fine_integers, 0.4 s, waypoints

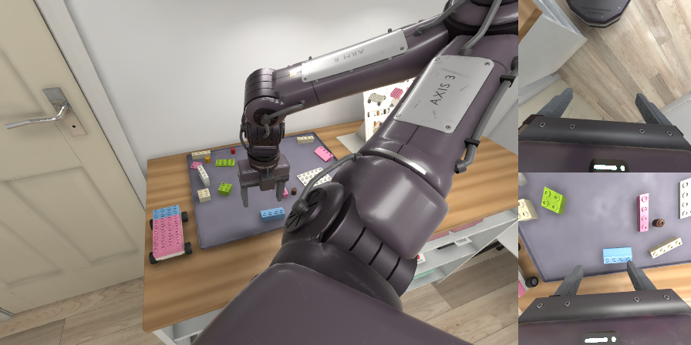R 263 -431 83, 1 0 -100, -76 -65 -1, 76. L 503 90 140, 0 0 -100, 0 100 0, 110. Base. Head -63 43. Camera 91 -75 545, 33 -65 -68, -89 -45 0
26258,-43097,8309,-28450,13187,-77,7631,50313,8961,14036,0,-31399,-17,11000,0,0,0,-10985,7522

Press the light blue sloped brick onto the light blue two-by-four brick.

23792,-44596,5885,-28464,13234,-20,7631,50357,8961,13998,1,-31407,-14,11000,31,1,3,-10979,7521
